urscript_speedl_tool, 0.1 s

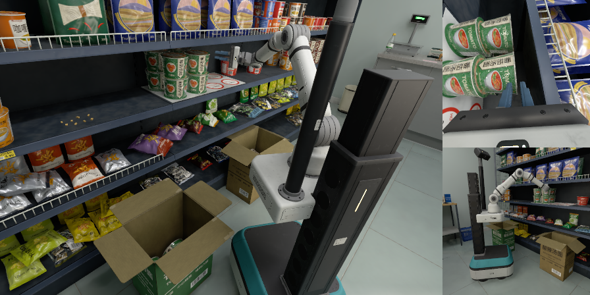R -2 281 1444, -99 -3 13, 3 -100 0, 16. Base. Camera 1330, 4 52 85, 100 -8 0

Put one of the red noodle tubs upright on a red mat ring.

speedl(in_tool([0.084, 0.039, -0.064, 0.06, -0.76, 0.79]), a=5)
rq_move(203)
set_base([0.000, 0.000, 0.00])
